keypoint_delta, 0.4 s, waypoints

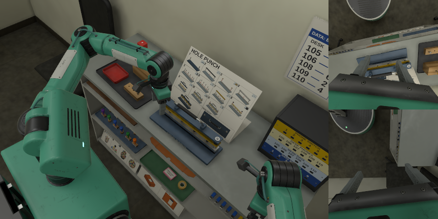R 296 812 295, 0 100 0, 59 0 81, 110. L 6 842 706, -1 100 -1, -38 0 92, 66. Base. Camera 1151, 3 78 63, 100 -3 0

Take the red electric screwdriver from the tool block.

R500501500447499597553500403 L481498599521501506481501495 B500500500
